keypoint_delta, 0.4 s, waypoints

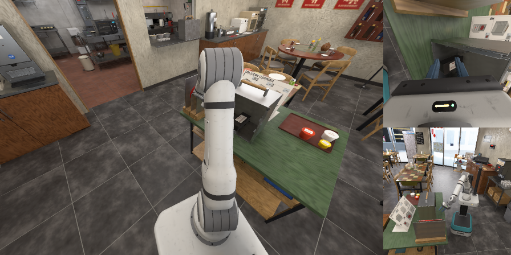R 156 510 722, 48 75 46, 51 -66 55, 38. Base. Head -25 45. Camera 713, 0 71 71, 100 0 0

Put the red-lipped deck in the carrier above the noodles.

R483473546527493486482501515 B500500500 E501500
